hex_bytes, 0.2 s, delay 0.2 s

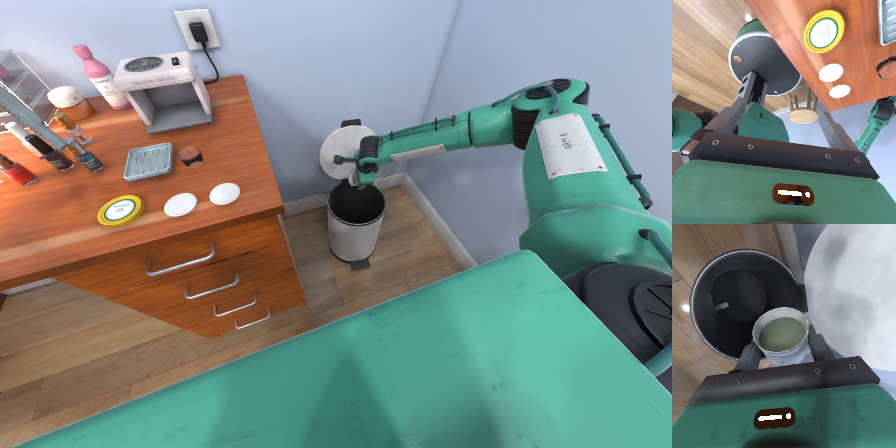R 89 616 641, -6 90 44, -13 -44 89, 62. L -374 177 196, 44 88 -20, 44 -1 90, 110. Camera 1089, 0 82 57, 100 0 0

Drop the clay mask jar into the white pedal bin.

8077AE95188380580486E800800800800800800004
